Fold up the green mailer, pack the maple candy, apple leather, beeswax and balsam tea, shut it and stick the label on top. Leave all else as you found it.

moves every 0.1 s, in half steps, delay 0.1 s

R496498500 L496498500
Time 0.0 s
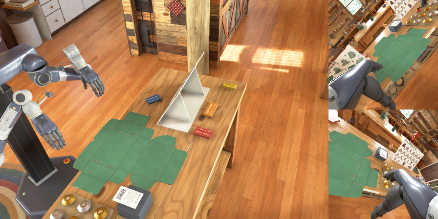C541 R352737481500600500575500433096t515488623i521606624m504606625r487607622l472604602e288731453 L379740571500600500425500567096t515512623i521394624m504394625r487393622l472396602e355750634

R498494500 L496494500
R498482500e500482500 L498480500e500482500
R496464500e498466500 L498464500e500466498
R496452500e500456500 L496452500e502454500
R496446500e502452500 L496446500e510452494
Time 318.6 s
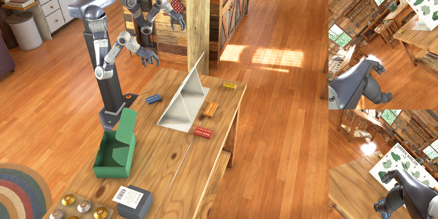C541 R462749646513599496596486478066t515506624i524587625m506587625r490540566l479538559e383762659 L512750763511599492417514554062t515491624i524415625m507415625r490460566l479461560e451764814

B508553494
B508550494
B508546494
B507543494
B506540495
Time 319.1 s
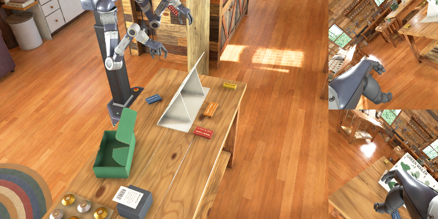C541 R475749668513599496596486475066t515506624i524587625m506587625r490540566l479538559e396762682 L527750784511599492418514556062t515491624i524415625m507415625r490460566l479461560e467764835

B506536496
B505532496
B504529497
B504525497
B504521497
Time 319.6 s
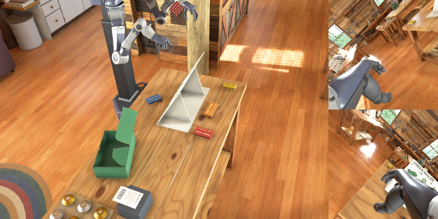C541 R483749682513599496596486474066t515506624i524587625m506587625r490540566l479538559e404762696 L538750798511599492419514557062t515491624i524415625m507415625r490460566l479461560e478764849

B503517498
B502513499
B501509499
B500505499
B501502499
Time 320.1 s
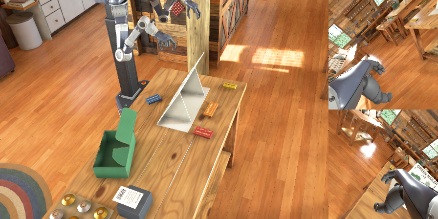C541 R487749688513599495595486473066t515506624i524587625m506587625r490540566l479538559e407762702 L542750803511599491420514558062t515491624i524415625m507415625r490460566l479461560e482764854

B504502498
B507504497
B511506495
B516508492
B520510490
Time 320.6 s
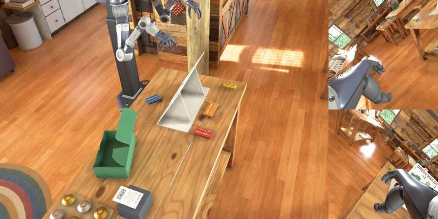C541 R490749687513599495595486472066t515506624i524587625m506587625r490540566l479538559e411762702 L546750802511599491420514559062t515491624i524415625m507415625r490460566l479461560e488764853

B524512488
B528514487
B531516485
B535518483
B539519481
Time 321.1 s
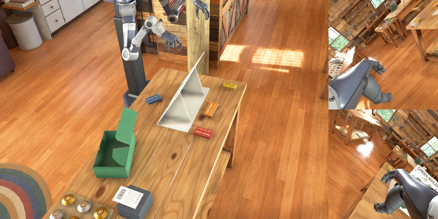C541 R501749684513599495593486467066t515506624i524587625m506587625r490540566l479538559e424762702 L563750795510599491423514563062t515491624i524415625m507415625r490460566l479461560e509764849

B542521480
B545522478
B548524477
B551525475
B553526474
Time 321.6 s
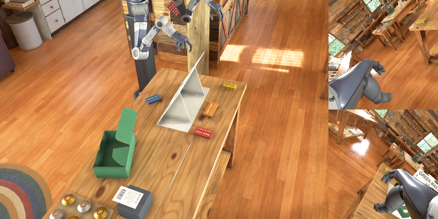C541 R519749677512599494590486459066t515506624i524587625m506587625r490540566l479538559e445762702 L590750782509599490429514569062t515491624i524415625m507415625r490460566l479461560e542764841

B556528473
B558529472
B560529471
B562530470
B563531469
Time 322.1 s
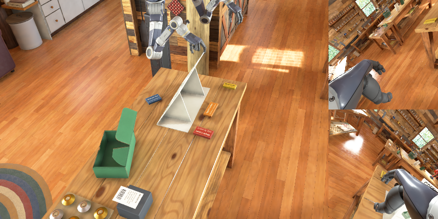C541 R541749666511599492585486450066t515506624i524587625m506587625r490540566l479538559e471762698 L624750763508599489437514576062t515491624i524415625m507415625r490460566l479461560e582764826

B564531469
B565532469
B566533468
B567532468
B567532468
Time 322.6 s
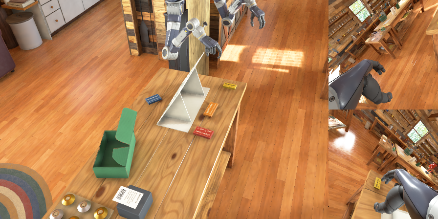C541 R565749650511599491579486440066t515506624i524587625m506587625r490540566l479538559e499762691 L658750737507599488447514583062t515491624i524415625m507415625r490460566l479461560e625764804

B567532468
B566532468
B565532468
B564532469
B564531469
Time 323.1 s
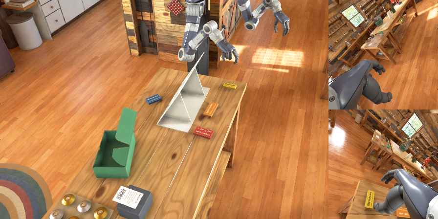C541 R587749632509599490571486431066t515506624i524587625m506587625r490540566l479538559e526762680 L690750706505599488457513589062t515491624i524415625m507415625r490460566l479461560e665764777

B562530470
B560530471
B558529472
B557527473
B554526474
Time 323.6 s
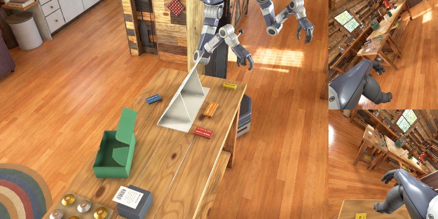C541 R605749612508599489563486423066t515506624i524587625m506587625r490540566l479538559e549762668 L716750675504599487468513594062t515491624i524415625m507415625r490460566l479461560e698764748

B551526475
B548524476
B546523478
B543521480
B539519481
